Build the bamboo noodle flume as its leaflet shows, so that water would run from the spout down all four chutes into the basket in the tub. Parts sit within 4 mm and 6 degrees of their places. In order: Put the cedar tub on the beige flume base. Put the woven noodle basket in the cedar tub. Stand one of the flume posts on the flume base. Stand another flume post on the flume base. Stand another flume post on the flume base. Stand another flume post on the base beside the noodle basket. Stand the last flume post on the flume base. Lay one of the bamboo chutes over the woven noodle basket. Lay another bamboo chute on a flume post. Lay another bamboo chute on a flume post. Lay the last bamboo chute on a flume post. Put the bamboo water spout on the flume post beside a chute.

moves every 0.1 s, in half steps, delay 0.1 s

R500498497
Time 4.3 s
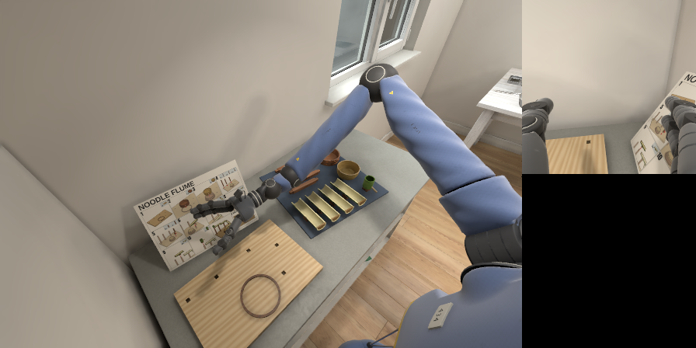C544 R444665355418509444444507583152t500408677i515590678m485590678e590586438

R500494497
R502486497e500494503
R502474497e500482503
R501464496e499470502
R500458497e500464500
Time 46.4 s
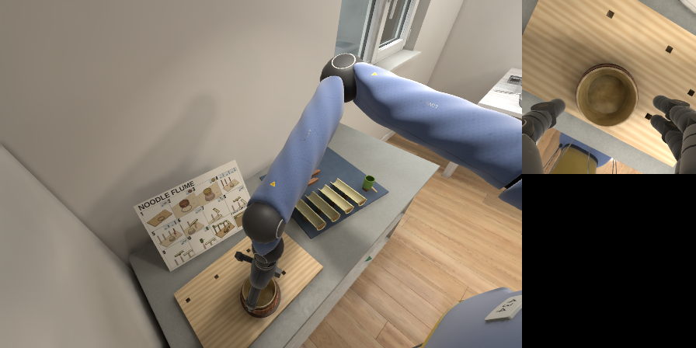C544 R488693322488599506538500592124t500426677i515572678m485573678e549565401

R527500558500518500500i500488500m500487500
R536500578501524498500t500506500i500488500m500487500
R545500601501532498500t500504500i500488500m500487500
R549500613501538498500t500505500i500488500m500487500e596496552
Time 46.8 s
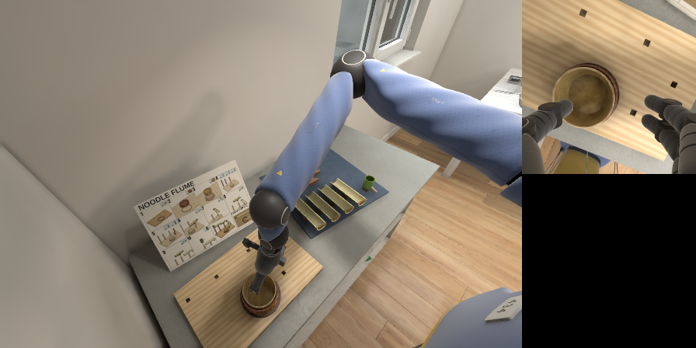C544 R494693336490599507552499586095t500438677i515556678m485555678e564565410

R553500619501544498500t500508500i500488500m500488500e603496550
R552500621499546497500t500509500i500488500m500488500e608500548
R552500621499548497500t500509500i500488500m500488500e609502544
R553500623499550497500t500511500i500488500m500488500e606504536
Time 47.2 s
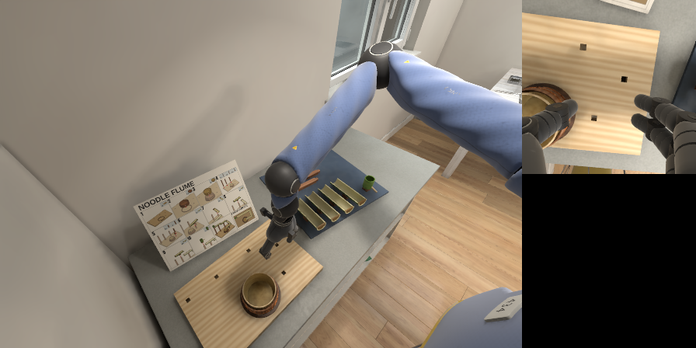C544 R504694359493599509574499568075t500445677i515543678m485542678e581564418

R553502623496552499500t500512500i500488500m500488500e606508530
R552500621496554499500t500512500i500489500m500490500e609508529
R552498623496554499500t500512500i500495500m500496500e603508522
R551500623494556498500t500512500i500496500m500497500e594510517
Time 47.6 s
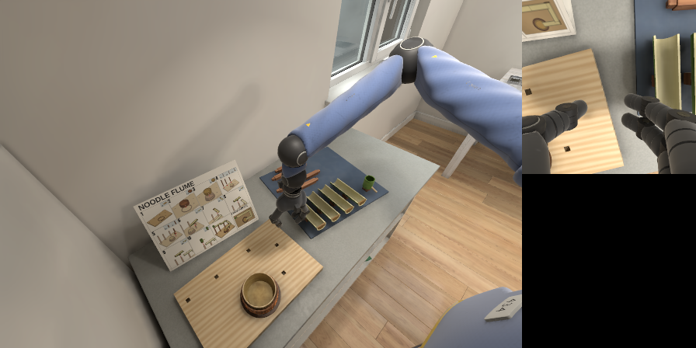C544 R516694386498600508594500535046t500459677i515529678m485528678e604565425

R553502623494558498500t500504500i500499500m500500501e589516513
R553498623494558498500t500503499i500494499m500495499e586512510
R553500623493558497500t500504500i500499500m500498500e577514506
R553500623493558497500t500504499i500498499m500497499e565516504
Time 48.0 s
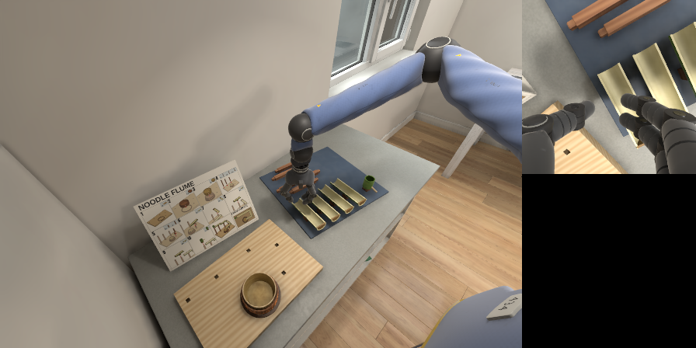C544 R528695412501600502600499493034t500468676i515525678m485525678e624567428

R553500623495556496500t500510497i500494498m500494498e551516502
R554500621495556496500t500501500i500499500m500499500e540514501
R552500621496556494500t500505499i500497499m500497499e523512500
R552500621498556495500t500498502i500504502m500504502e509494499
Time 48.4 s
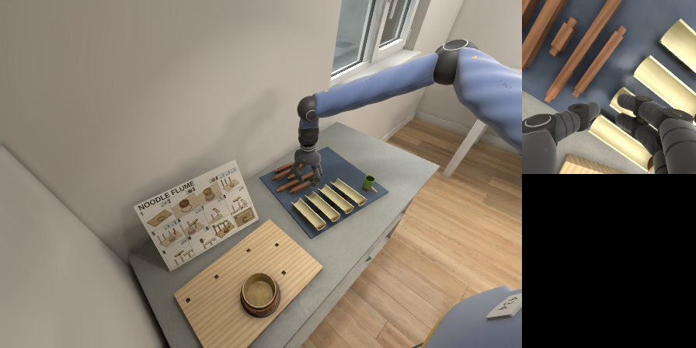C544 R539696439503600495588495453022t500476675i515520677m485520677e636569428

R550502616500554494500i500504501m500504501e494492500
R546506608500550494500e491504501
R539516588502540494500
R531526565503530497500
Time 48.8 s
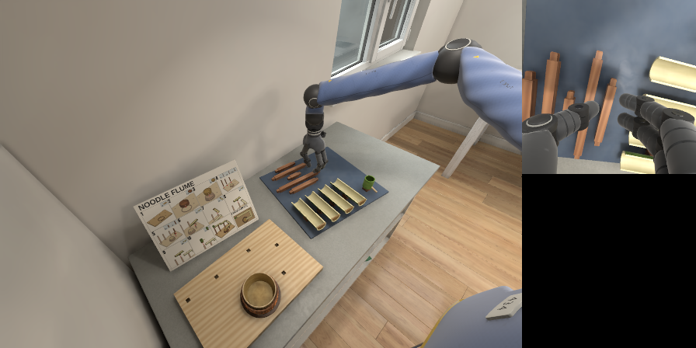C544 R550697464505599491562490422027t500474677i515524678m485524678e637569428

R517534534503516497500
R505534510503504499500
R497520497
hold
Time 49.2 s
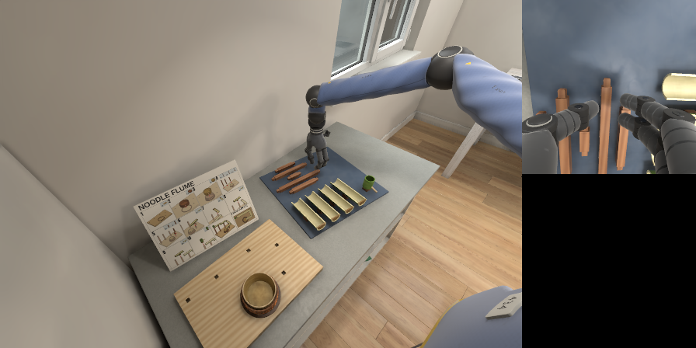C544 R555704474505599490550489414028t500474677i515525678m485525678e635574429

hold
R500496496
hold
hold
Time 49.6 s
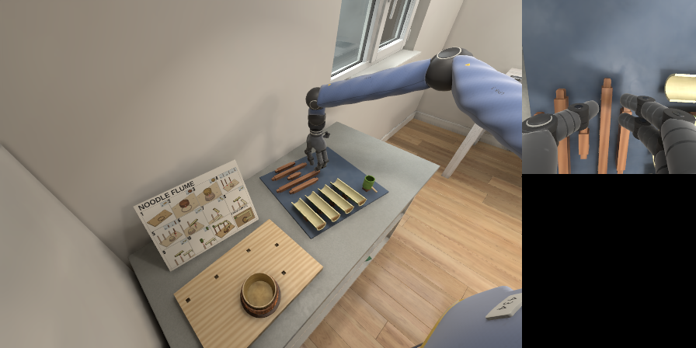C544 R554705474505599491551490415028t500474677i515525678m485525678e635574429

hold
hold
R499494497
hold
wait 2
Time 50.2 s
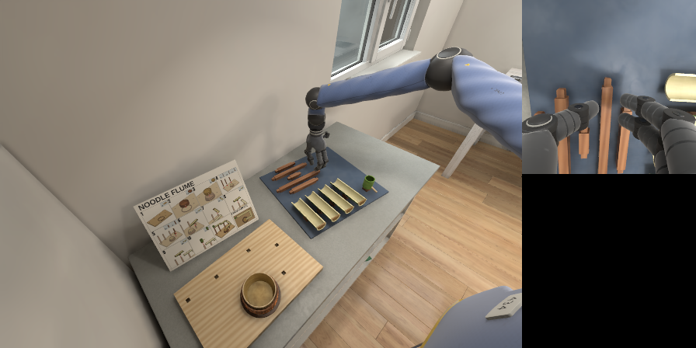C544 R554705474505599491551490415028t500474677i515525678m485525678e635574429

R501514496
R502532494498500499500
R501542496
R499540497
R499534497
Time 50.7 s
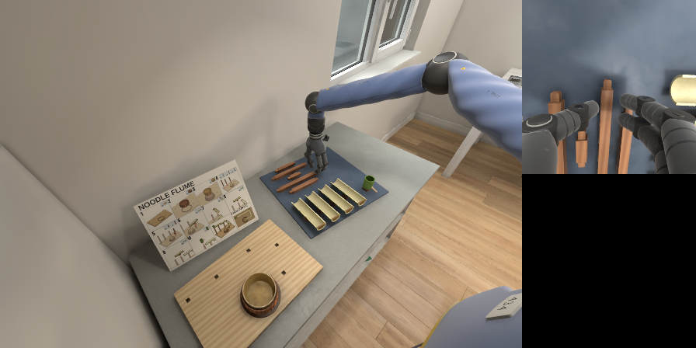C544 R555711474506599490551488415028t500474677i515525678m485525678e633578429

R500524496
R501512496
hold
hold
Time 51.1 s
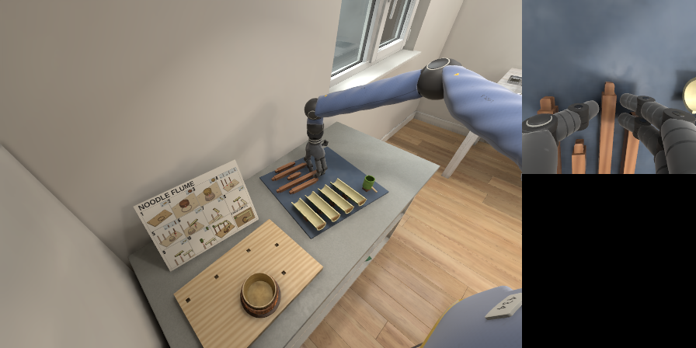C544 R554717474506599490551489415028t500474677i515525678m485525678e632581429

R500496496
Rt500504500i500496500m500496500
Rt500505500
Rt500505500i500496500m500496500
Rt500505500i500495500m500496500
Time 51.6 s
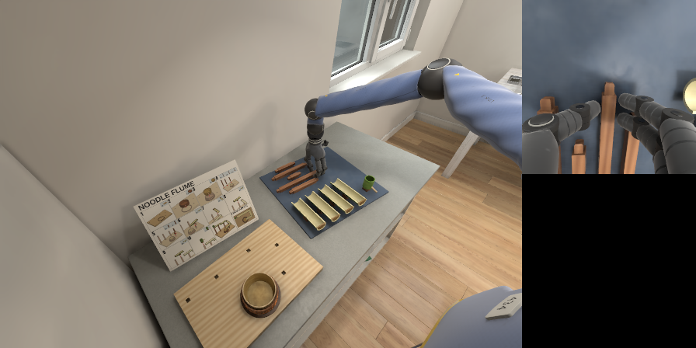C544 R554717473506599490551489415021t500478677i515521678m485521678e632581429

Rt500505500m500496500
Rt500500499i500501500m500499500
Rt500506497i500496498m500496498
Rt500512495i500491497m500492497
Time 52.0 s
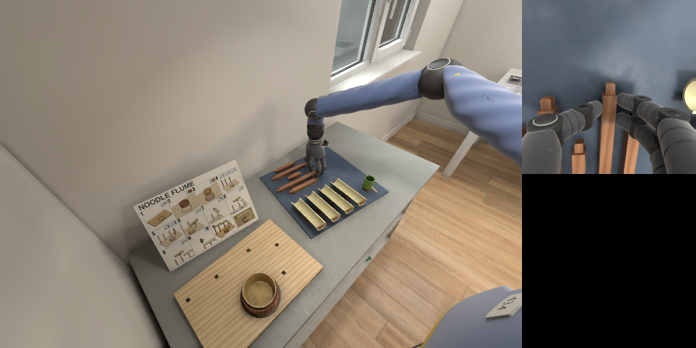C544 R554717473506599490551489415018t500479677i515520678m485520678e632581429

Rt500516494i500488496m500489496
hold
Rm500489496
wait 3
R499494497
R499482497
R501470498
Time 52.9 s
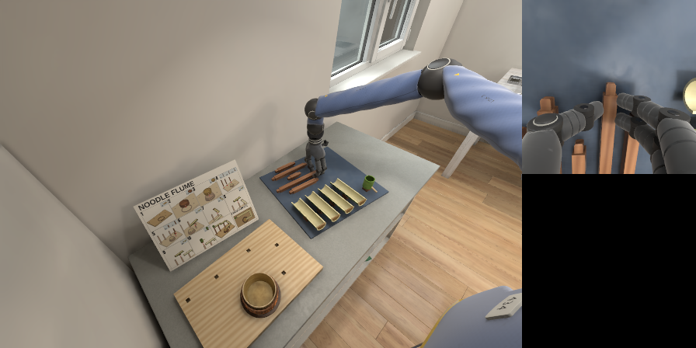C544 R554717473506599490551489415015t500482676i515519678m485519678e632581429

R501466498
R501470496
R500482496
hold
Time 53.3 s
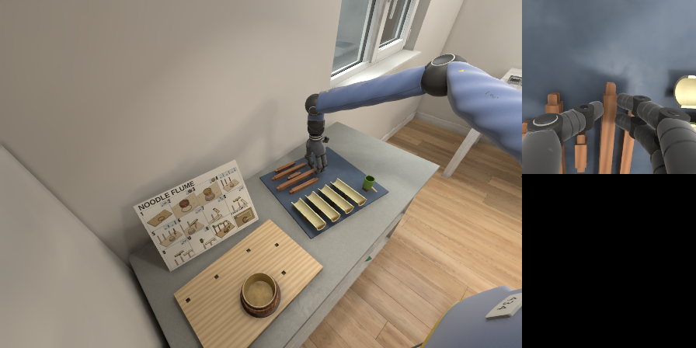C544 R555711473506599491551489415015t500482676i515519678m485519678e634578429

R499496497
hold
hold
hold
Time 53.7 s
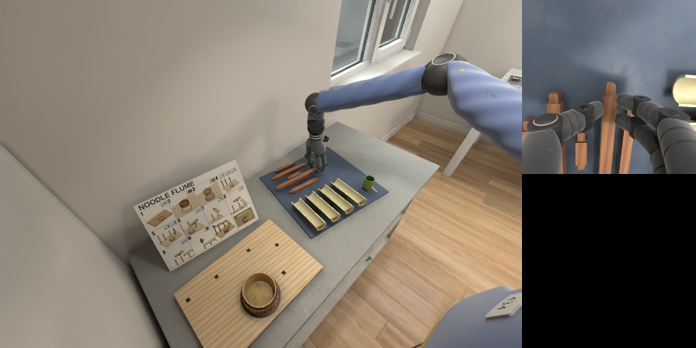C544 R554711473506599490551489415015t500482676i515519678m485519678e633578429

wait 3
R498478493500502500500
R496460483499506502500e508482501
R486446465495518507500
R479442443492530510500
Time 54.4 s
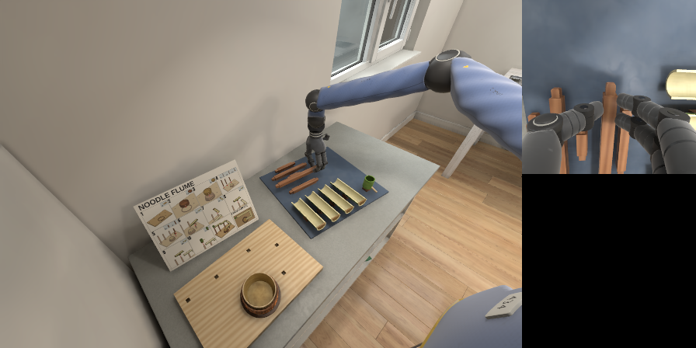C544 R554706471504599490548489413014t500482676i515519678m485519678e635576429

R471434425489540511500
R463424411484546513500
R459420401480552514500
R457420396478554513500e560502493
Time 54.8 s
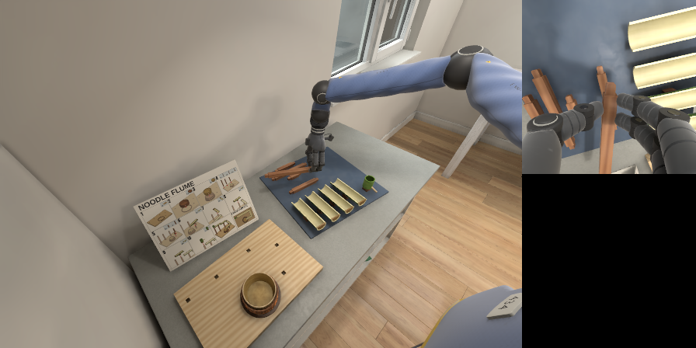C544 R546692455492598483521485403014t500482676i515519678m485519678e647574428

R454422392474554512500
R451422393470554510500
R447428394468554511500
R444434395467552509500
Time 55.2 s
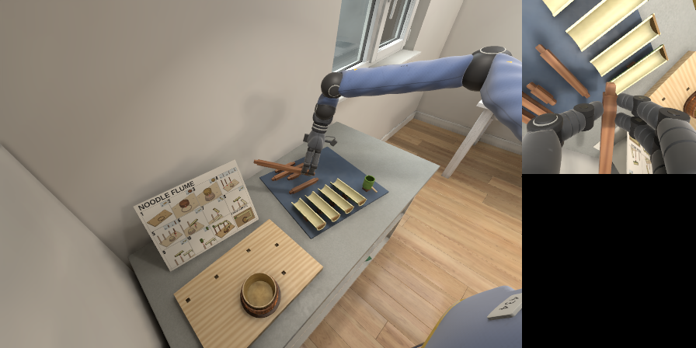C544 R536675433475593473484468407014t500482676i515519678m485519678e659574426

R440438394465550508500e528522494
R436440394461548506500
R432444393459548506500
R428448393457546505500
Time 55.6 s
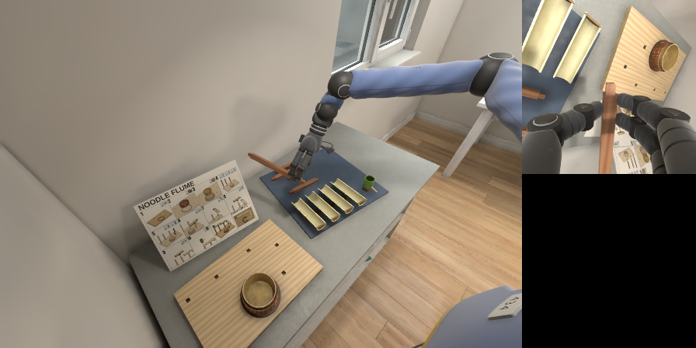C544 R522662411460584463454447429014t500482676i515519678m485519678e664579425

R423452393457544505500e497542501
R420456395456542502500e492542499
R418460396452542501500e480546503
R413462396451540500500
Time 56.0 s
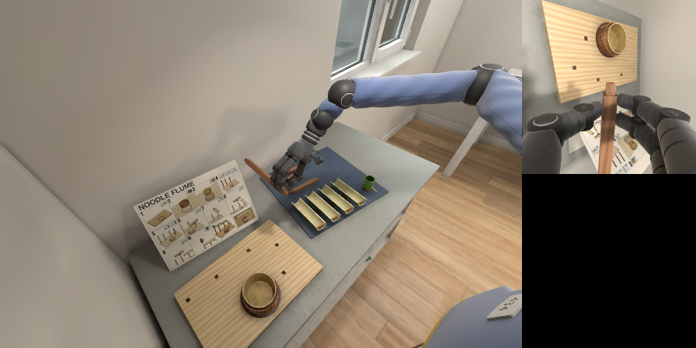C544 R506653389446571455437430466014t500482676i515519678m485519678e663586425

R411466397451538500500
R411472397449534500500
R408478400447532499500e448572497
R405482401445530498500e438576493
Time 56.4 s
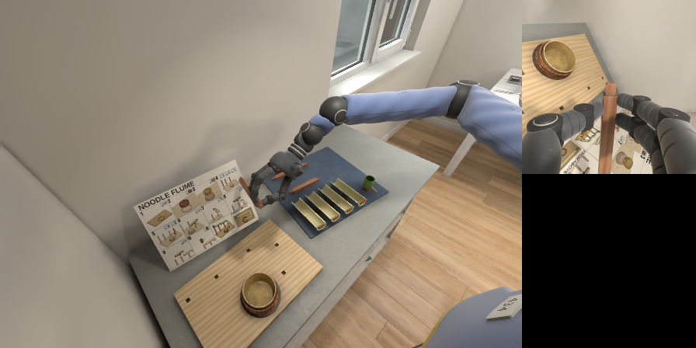C544 R487646368435555448432428509014t500482676i515519678m485519678e653598426

R402488404446528496500e431588489
R398494407444526496500e425598482
R395500411442524495500e420606474
R392506412442522495500e416612463
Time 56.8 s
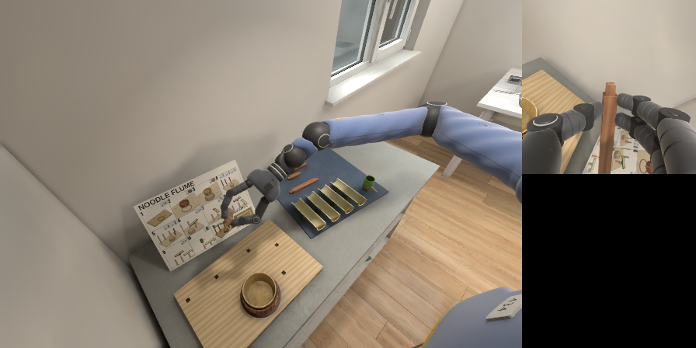C544 R466643348426537443434443549014t500482676i515519678m485519677e637614424

R388514417442520495500e411618453
R388520418442516495500e408620443
R391524422443512493500e410620433
R398528426446510494500e417614425
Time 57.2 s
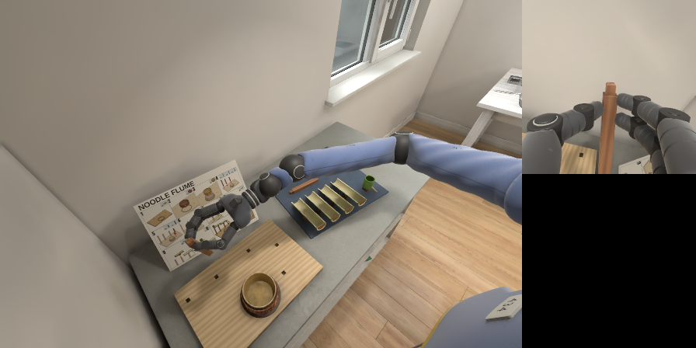C544 R442646331421517441439473574014t500482676i515519678m485519677e617636416

R414534439455508495500e433598429
R436538454465506495500
R465540474481504499500
R487540489
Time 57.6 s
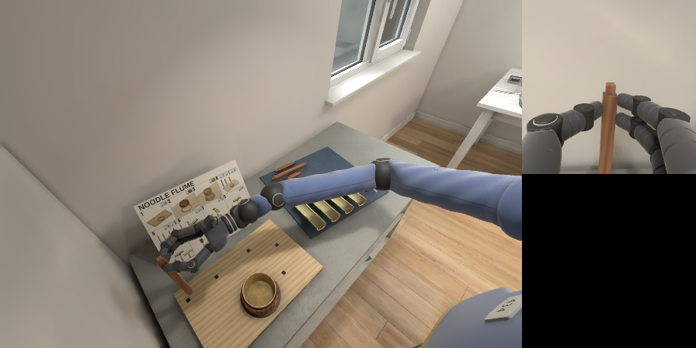C544 R425654320419502441441499581014t500482676i515519678m485519677e601658400

R500526496
hold
R499500497501502498500
hold
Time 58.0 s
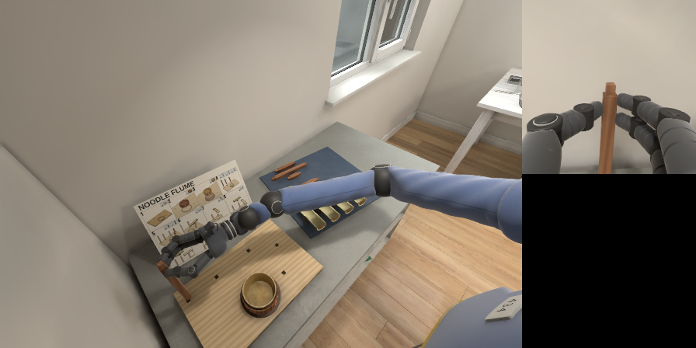C544 R425657320419501442442499581014t500482676i515519678m485519677e601660399

hold
hold
hold
R499500497
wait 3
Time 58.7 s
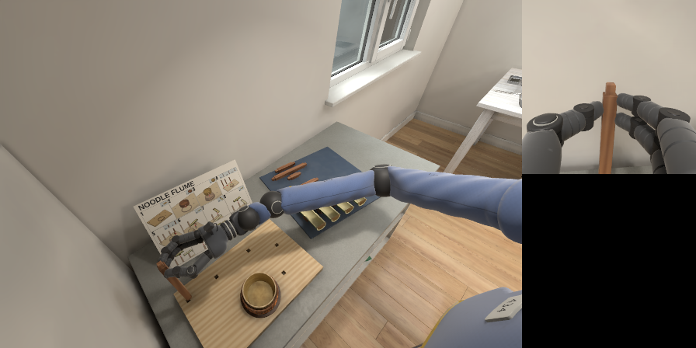C544 R425657320418502442442500582014t500482676i515519678m485519677e601660399

R498506495499498502500
R494512493497498503500
R495514496
R499510497
R501508498
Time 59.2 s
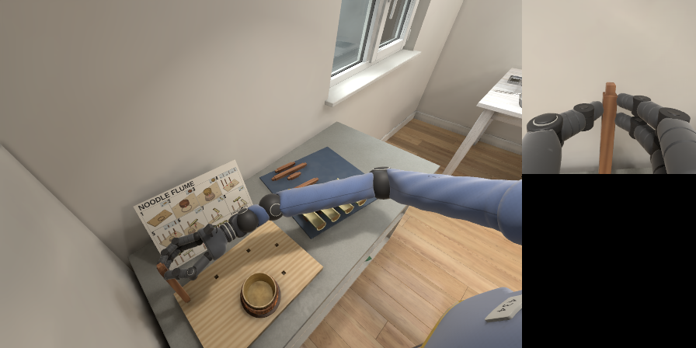C544 R424660320419500441441500581014t500482676i515519678m485519677e601662397

R499508497
R499504497
hold
hold
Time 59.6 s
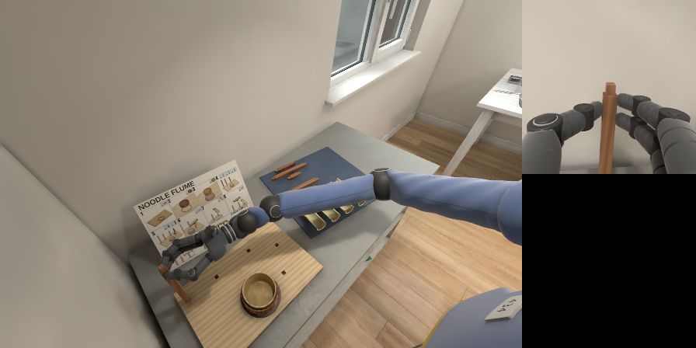C544 R424662320419500441441500581014t500482676i515519678m485519677e601663397

R500504496
R500512496t500513495i500488496m500488496e501500498
R500514496e501500498
R499510497
